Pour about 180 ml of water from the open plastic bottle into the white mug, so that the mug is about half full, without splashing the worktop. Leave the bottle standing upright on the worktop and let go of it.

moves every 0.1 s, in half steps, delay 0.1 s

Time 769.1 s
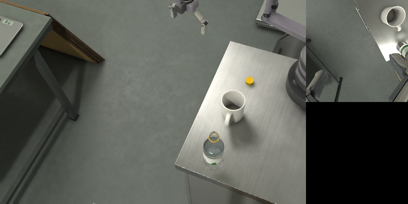C560 R501719434499600500577501436092

hold
R500502494500504498500
R501504486503508492500
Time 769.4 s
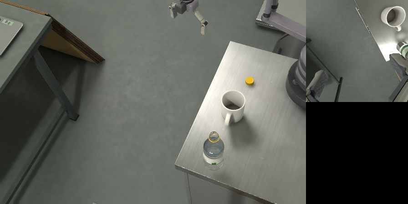C560 R501719434499600500577501436092

R500508474503514486500
R501512462503518484500
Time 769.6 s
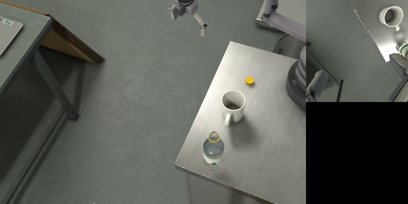C560 R501720432503600501574498433092

R501514454503522480500
R501516452504526476500
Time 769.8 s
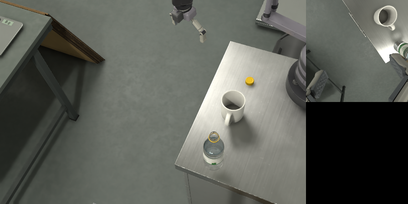C560 R502721428510600502569495428092

R501516450504528476500
R502516448504528476500
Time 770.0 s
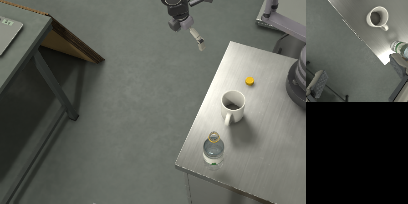C560 R502723422519598502560490421092

R502518448504526476500
R499520450506526476500
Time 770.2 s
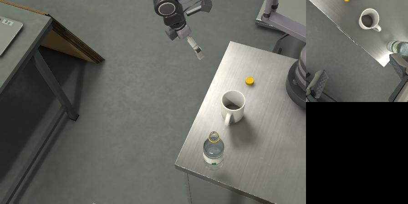C560 R502725417528596501551486415092

R499520450506528476500
R501520450504528476500
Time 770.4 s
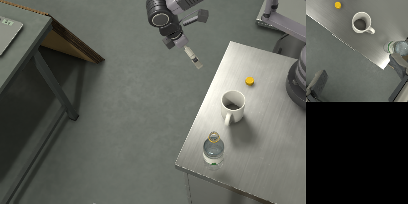C560 R502727411536593500541484410092

R501520450504528476500
R502520448504526476500
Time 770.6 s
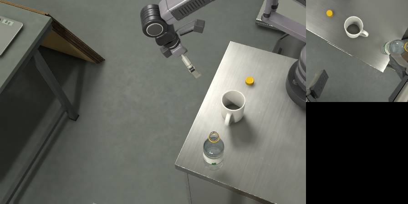C560 R502729406544590496529482406092

R499522450504526476500
R499524452504528476500
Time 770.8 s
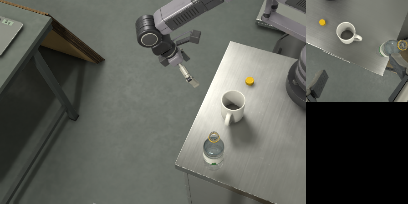C560 R502731400551586493519481404092

R501524452504528476500
R501526452504528476500
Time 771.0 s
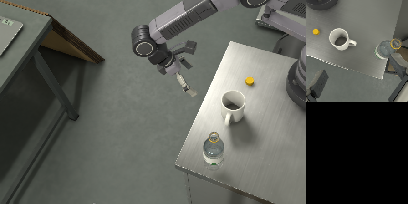C560 R502734395558581489506482402092

R501528454504526476500
R501530454504526476500
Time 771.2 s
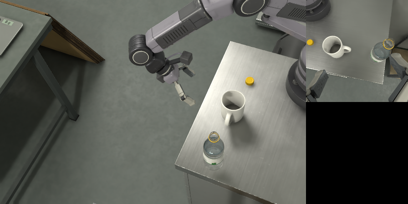C560 R502737390563576484495483402092

R499530456504528476500
R499532456504528476500
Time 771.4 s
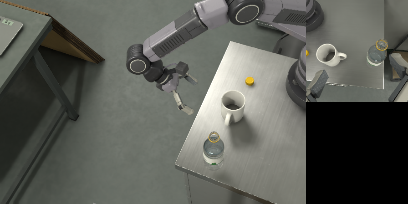C560 R502740385568570478484485402092

R501534460504528476500
R501538462504528476500
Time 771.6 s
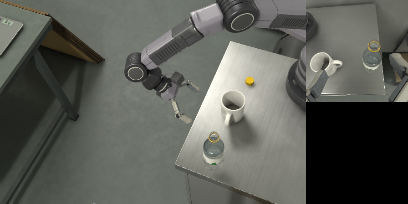C560 R502743380572564472473489404092

R500538466503526478500
R500538472503524478500
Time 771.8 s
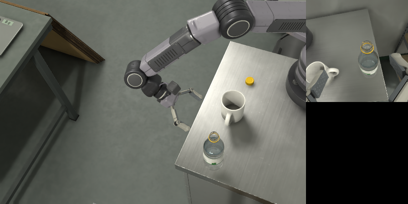C560 R502747376574558465462493408092

R499532480503520482500
R499524488503514488500
